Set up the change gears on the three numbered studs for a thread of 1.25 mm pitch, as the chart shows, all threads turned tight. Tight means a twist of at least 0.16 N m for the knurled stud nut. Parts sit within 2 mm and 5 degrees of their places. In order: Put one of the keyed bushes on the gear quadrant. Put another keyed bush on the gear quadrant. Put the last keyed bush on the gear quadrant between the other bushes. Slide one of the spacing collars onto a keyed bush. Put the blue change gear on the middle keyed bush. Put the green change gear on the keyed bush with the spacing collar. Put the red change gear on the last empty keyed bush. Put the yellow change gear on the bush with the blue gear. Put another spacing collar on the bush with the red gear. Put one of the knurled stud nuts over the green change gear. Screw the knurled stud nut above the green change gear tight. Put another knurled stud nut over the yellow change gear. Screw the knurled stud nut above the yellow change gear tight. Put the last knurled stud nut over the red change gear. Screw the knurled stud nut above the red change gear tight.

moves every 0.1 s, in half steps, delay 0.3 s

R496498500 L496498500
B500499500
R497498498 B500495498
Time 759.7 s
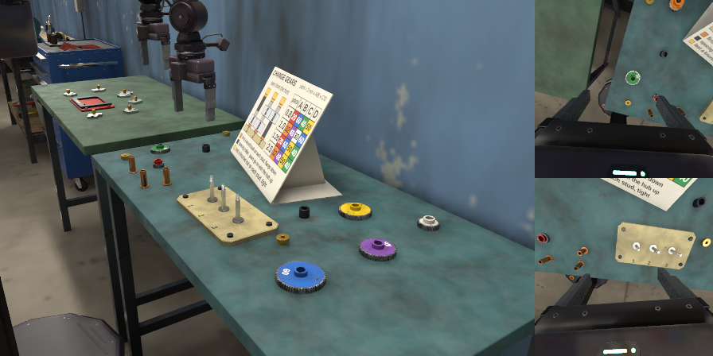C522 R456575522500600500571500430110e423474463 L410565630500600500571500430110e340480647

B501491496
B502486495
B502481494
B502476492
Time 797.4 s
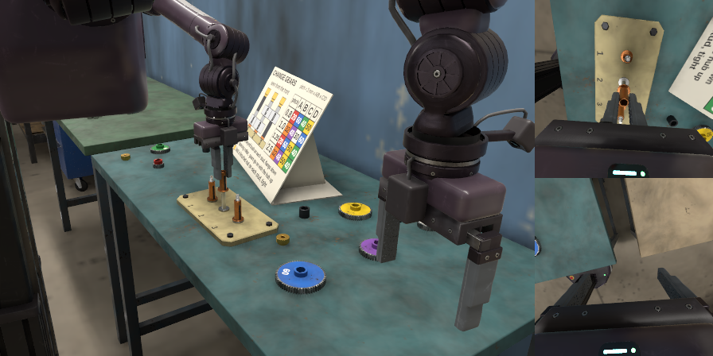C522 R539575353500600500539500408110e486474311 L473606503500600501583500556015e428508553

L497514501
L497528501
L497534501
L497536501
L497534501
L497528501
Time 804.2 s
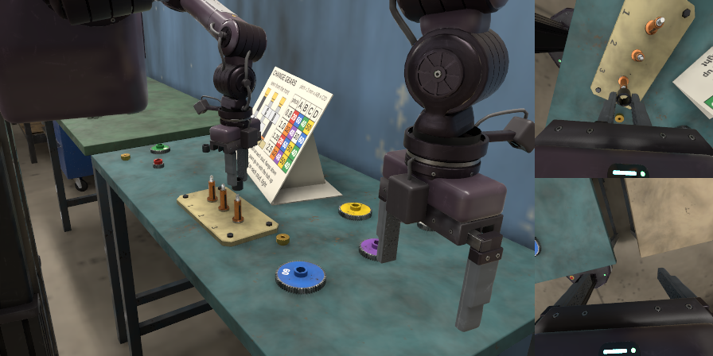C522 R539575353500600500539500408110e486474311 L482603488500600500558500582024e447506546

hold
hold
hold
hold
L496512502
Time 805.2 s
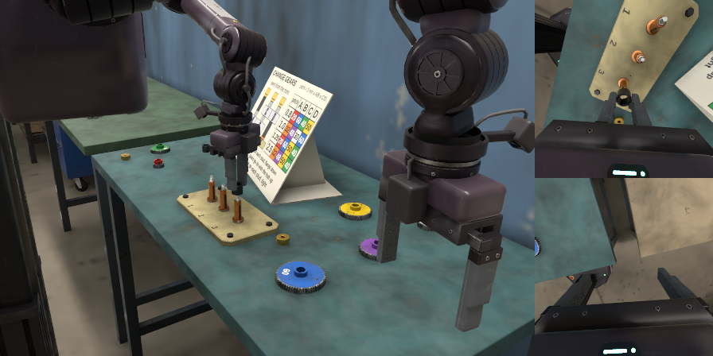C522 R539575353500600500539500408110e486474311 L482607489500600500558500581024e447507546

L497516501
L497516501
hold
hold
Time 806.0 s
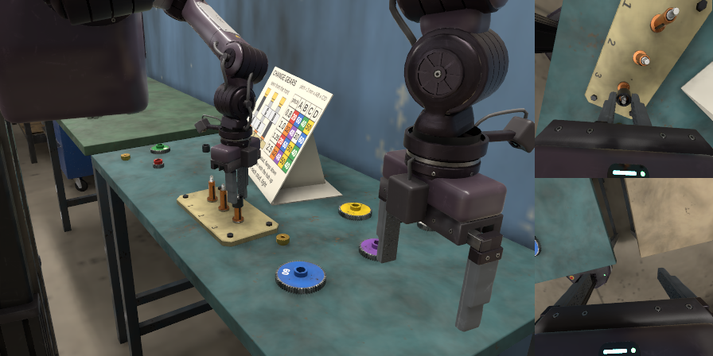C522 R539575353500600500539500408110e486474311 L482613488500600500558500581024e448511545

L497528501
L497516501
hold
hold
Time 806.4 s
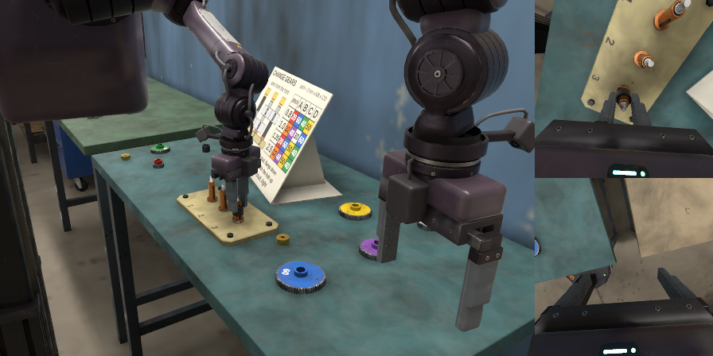C522 R539575353500600500539500408110e486474311 L482619489500600500558500581024e449514544

L497500501500500500514
hold
hold
hold
hold
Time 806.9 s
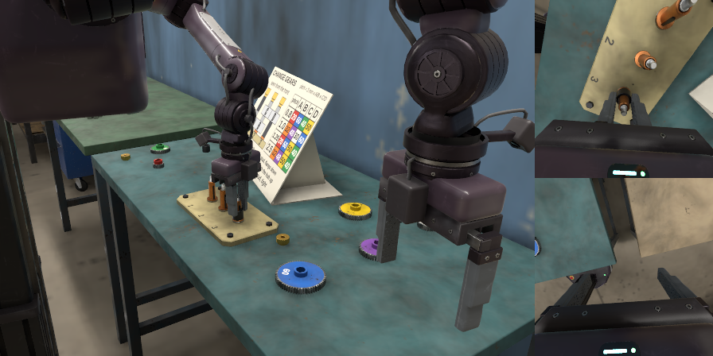C522 R539575353500600500539500408110e486474311 L482621488500600500558500581024e449515544

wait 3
L497472501
L501442498
L511422481
L524418456500500500503
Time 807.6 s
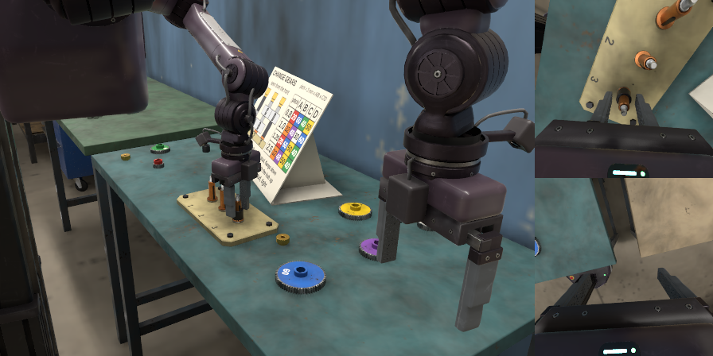C522 R539575353500600500539500408110e486474311 L482621488500600500558500581038e449515544

L543448425e581474451
L562484402500500500504e607482420
L570500393e606492403
L567500391e587504403
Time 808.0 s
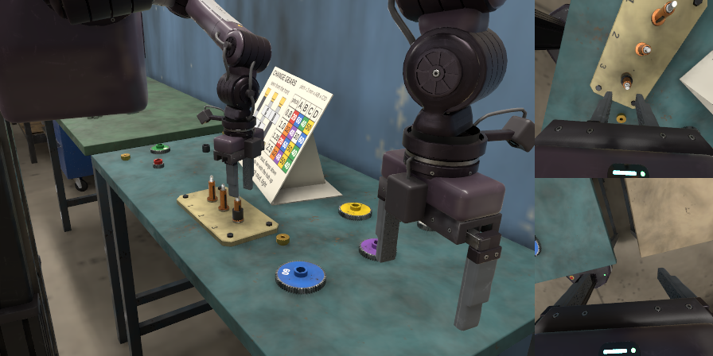C522 R538575353500600500539500408110e486474311 L485605484500600500558500581038e452508543

L563498393500502500500
L561502396500502500503e564494391
L553524408e549498396
L546546428
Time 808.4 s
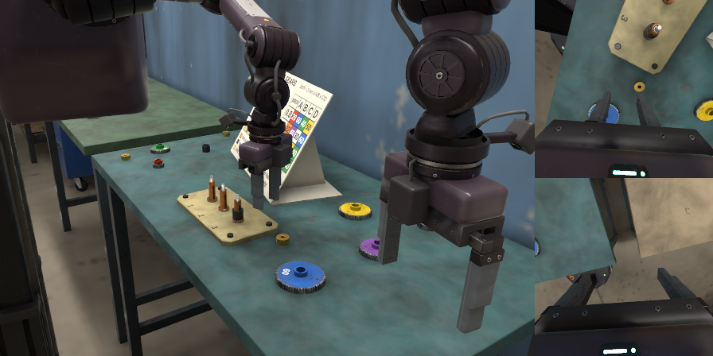C522 R539576352499600500539500408110e486474311 L500604460500600500558500581042e474506523

L526554457
L508548486
L500528500
hold
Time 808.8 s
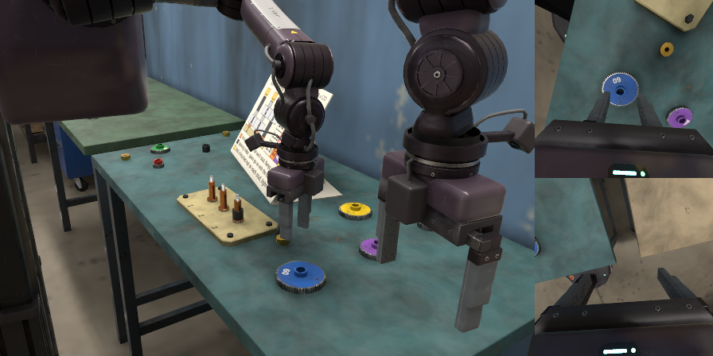C522 R538575353500600500539500408110e486474311 L513609440499600501559500581045e485509500

hold
hold
L498522499
L497544501
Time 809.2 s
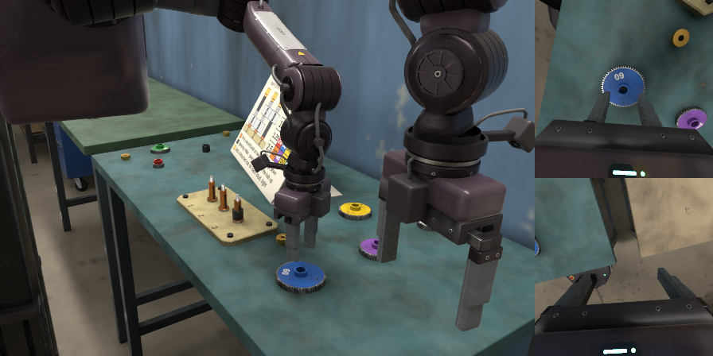C522 R539575353500600500539500408110e486474311 L514616438500600501559500581045e485513496

L497546501
L499538502
L498520503
L496506502
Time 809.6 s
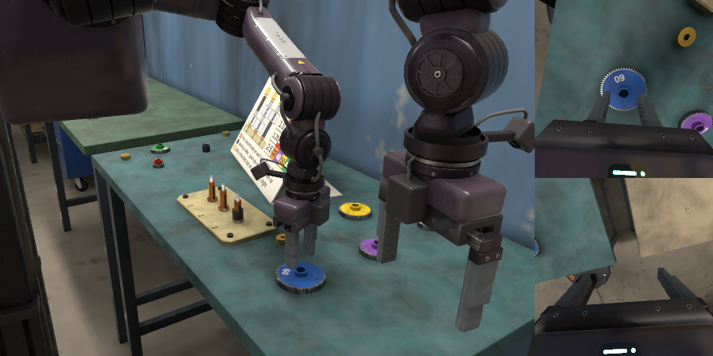C522 R539575353500600500539500408110e486474311 L514621437499600501559500581045e485515495

hold
L497498501498500499460
L497498501500500500460
L499498502500500500460
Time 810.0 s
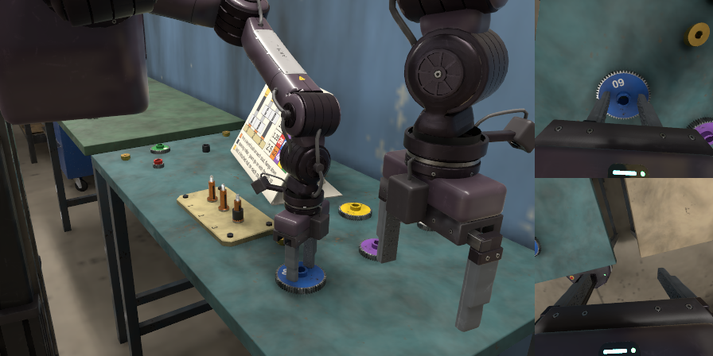C522 R539575353500600500539500408110e486474311 L514626437500600501559500581045e485519493

L497498501
hold
L497498501501500498463
hold
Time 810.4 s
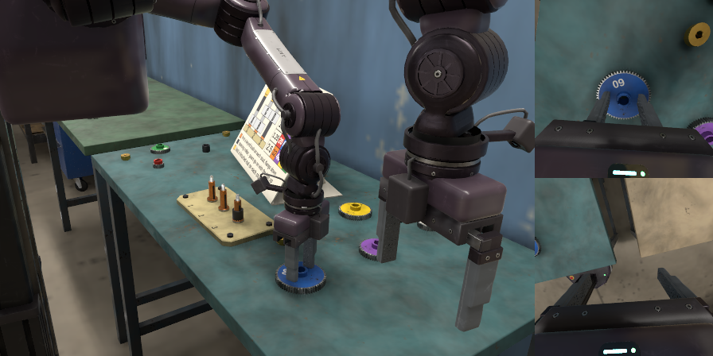C522 R539575353500600500539500408110e486474311 L514626437500600500559500581045e485519494

hold
hold
hold
hold
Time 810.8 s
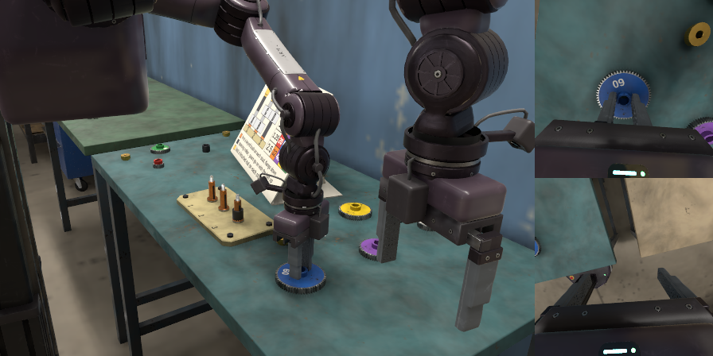C522 R539575353500600500539500408110e486474311 L514626437500600500559500581025e485519494

hold
L497474501
L496446502
L498414503500498500500
L491394511500496500500
L474402536500486500500
L456426565500476500500e476456579
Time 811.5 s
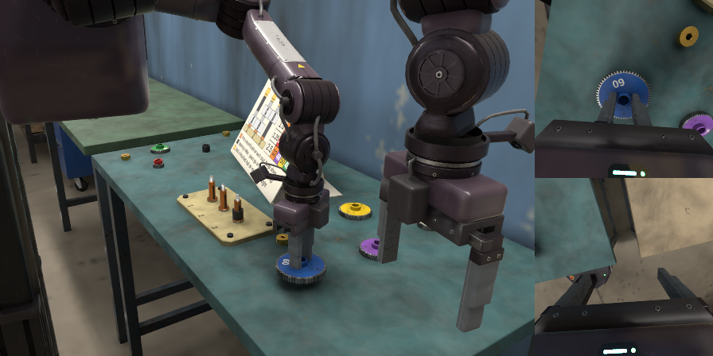C522 R539576353499600500539500408110e486474311 L514619438500600501559499581025e485516495

L445458586500470500500e468456583
Re506502501 L437482595500466500500e456470588
L433494599499464502500e442488591
L434498598499462502500e434496586
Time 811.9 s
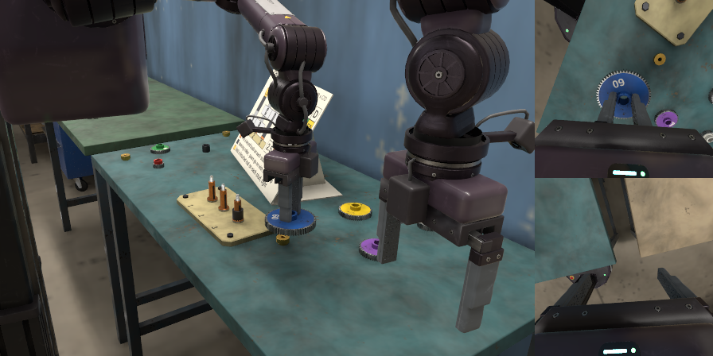C522 R539575353499600500539500408110e486474311 L508601447501600501547499588025e483505508

L432500597500462500500e423496584
L434496598500464500500
L434496598500464500500
L435496596502464501500
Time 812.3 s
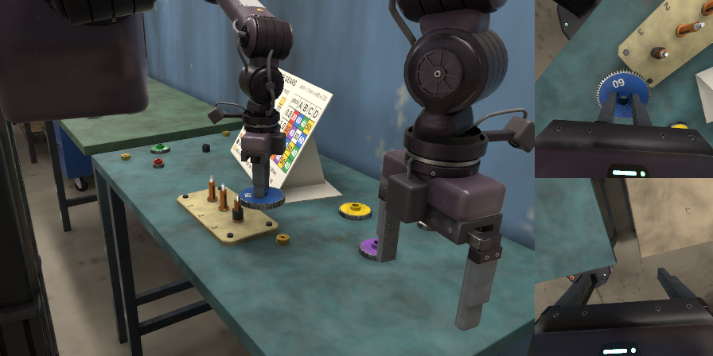C522 R539575353499600500539500408110e486473311 L494600470500600500521500598025e470501529

L438496594502466501500
L444498585500468500500
L459510559500478500500
L476518532500488500500
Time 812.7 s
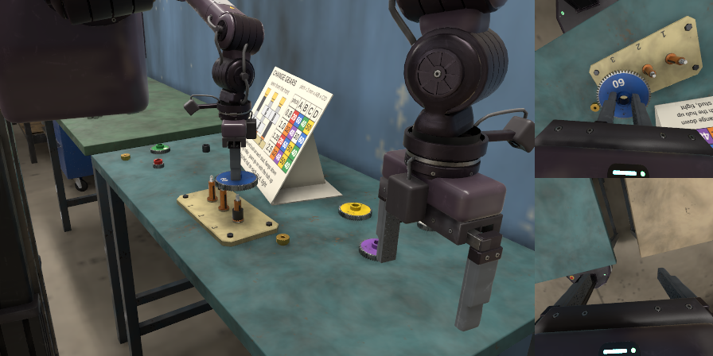C522 R539575353500600500539500408110e486473311 L480600491500600500492500600025e448500546

L490512513
hold
hold
hold
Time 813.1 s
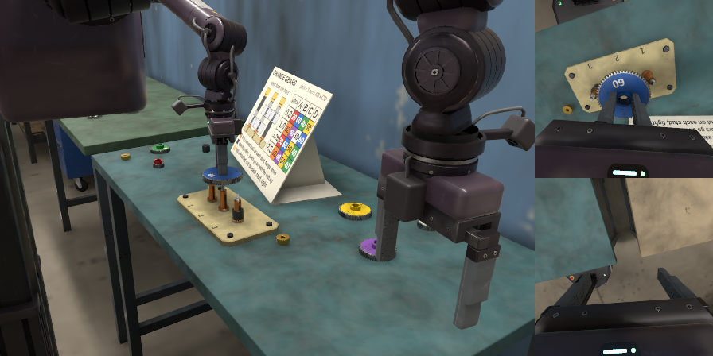C522 R538575353500600500539500408110e486473311 L473603503500600500478500597025e430501553

L497496501500500500500
L497496501
L498502499
L497514498
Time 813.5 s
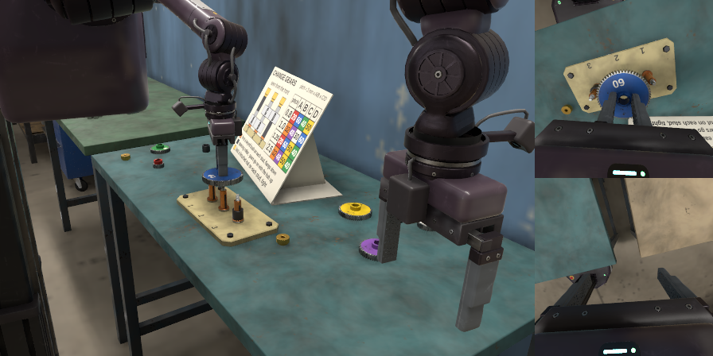C522 R539575353500600500539500408110e486473311 L473603503500600500478500598025e429501553

L497522498
L497522501
L497520501
L497516501
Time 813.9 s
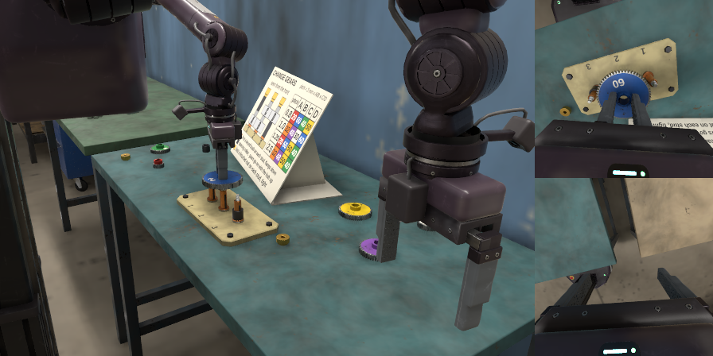C522 R539575353500600500539500408110e486473311 L473606503499600500478500598025e430502553

L498514499
L496514500
L497510501
hold
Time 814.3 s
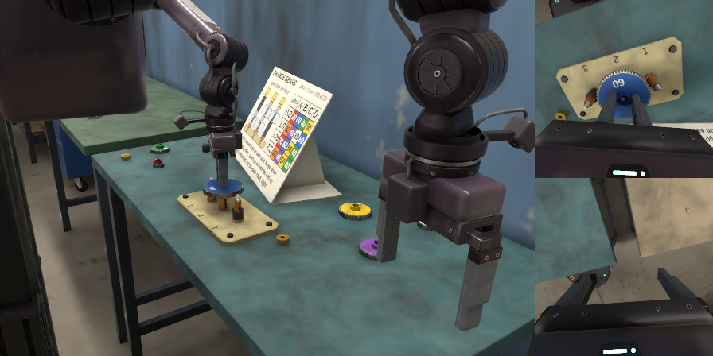C522 R539575353500600500539500408110e486473311 L473611503500600500478500598025e431505552

hold
hold
hold
L497510501
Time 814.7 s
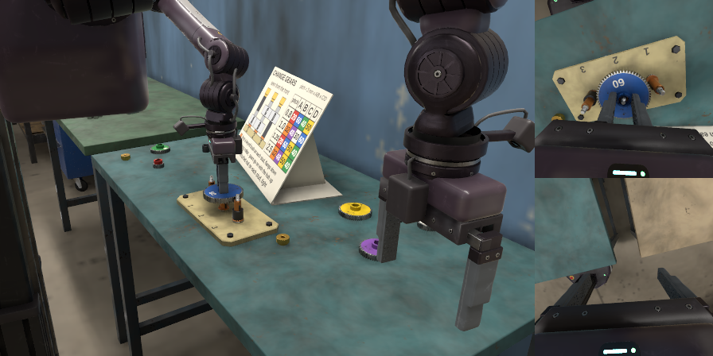C522 R539575353500600500539500408110e486473311 L473614503500600500478500598025e432506552

L497526501
L497530501
L497526501
L497512501
hold
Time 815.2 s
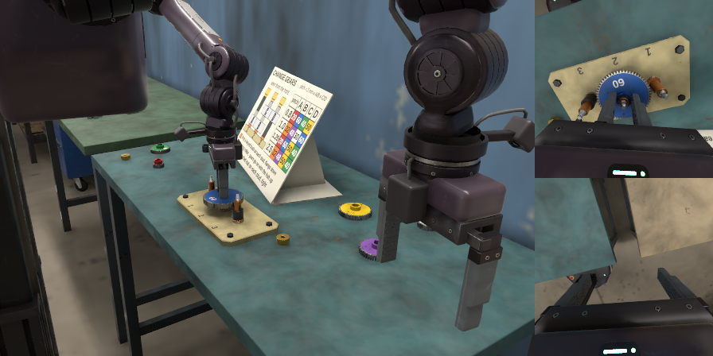C522 R539575353500600500539500408110e486473311 L473618503500600500478500597025e433508551

hold
L496500500500500500513
hold
hold
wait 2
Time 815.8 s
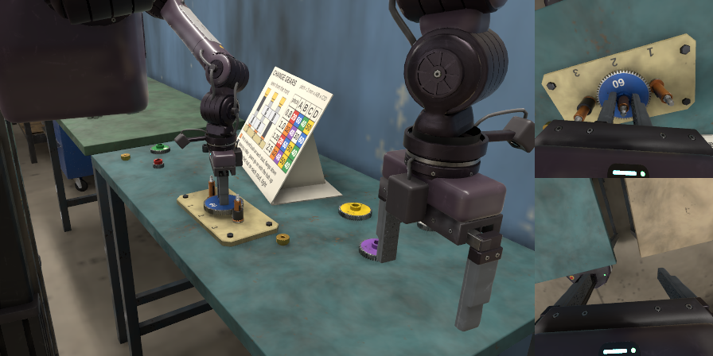C522 R539575353500600500539500408110e486473311 L473621503500600500478500598025e434510551

hold
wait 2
L499472502
L497442505
L486422519
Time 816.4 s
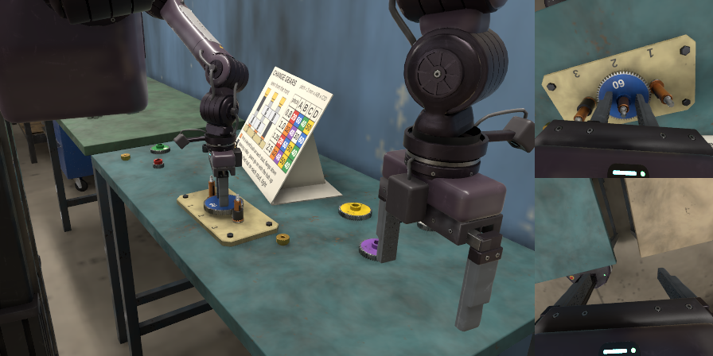C522 R539575353500600500539500408110e486473311 L473621503500600500478500598038e434510551

L473418540500498500500
L456446572500496500500
L441482600500494500503
L434500612500492500500
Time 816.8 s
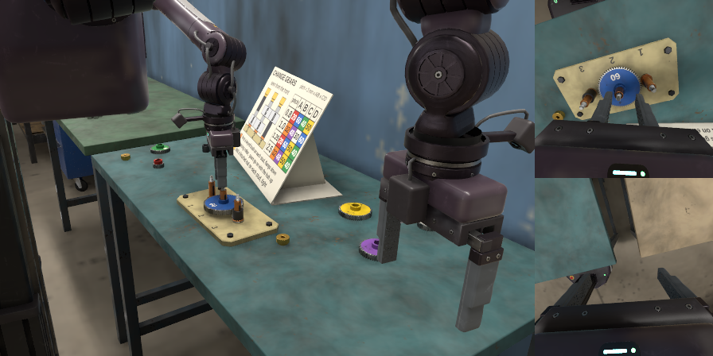C522 R539576353499600500539500408110e486473311 L471608506500600500478500597038e428505553

L434502612500492500500
L438500610500494500500
L439500608502494501500
L438500610502494501500
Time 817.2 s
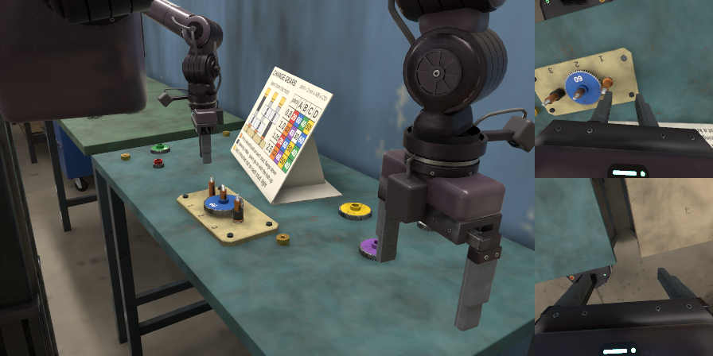C522 R538575353500600500539500408110e486473311 L459603528500600500473500596038e401501553

L436500609500494500500e448506473
L436500609500492500500e461510476
L436498609502492501503
L436498609502494501500
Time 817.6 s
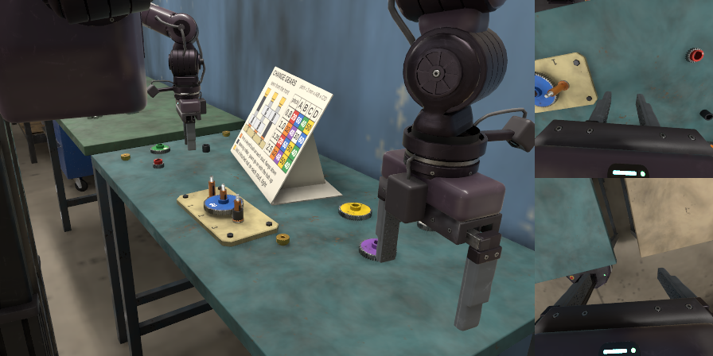C522 R538575353500600500539500408110e486474311 L446604552500600500468500595041e381502547

L436500606500494500500
L439498608500492500500
L439498608502494501504
L440500606502494501500
